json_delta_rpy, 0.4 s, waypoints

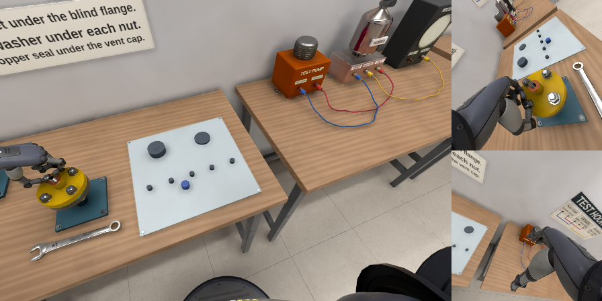R 479 -292 509, 0 0 -100, 100 0 0, 96, tips 15 -12 123, 21 106 124, 4 106 125, -13 107 122, -28 104 102. L 490 410 108, 0 0 -100, -47 88 0, 14, tips 18 -26 107, 17 -67 108, 7 -44 71, -10 -40 62, -21 -39 57. Camera 124 -13 607, 60 -10 -79, -17 -99 0

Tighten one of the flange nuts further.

{"right": {"position": {"x": 0.0, "y": 0.0, "z": -0.1}}, "left": {"position": {"x": -6.7, "y": -2.1, "z": 34.6}, "rotation": {"roll": 0.5, "pitch": -0.7, "yaw": -10.8}, "thumb": {"thumb_x": -0.4, "thumb_y": -0.2, "thumb_z": 0.1}, "index": {"index_x": -0.1, "index_y": 0.1, "index_z": -0.4}, "middle": {"middle_x": -0.8, "middle_y": -0.1, "middle_z": 2.5}, "ring": {"ring_x": 0.0, "ring_y": -0.1, "ring_z": 3.8}, "little": {"little_x": 0.0, "little_y": 0.0, "little_z": 3.0}}}
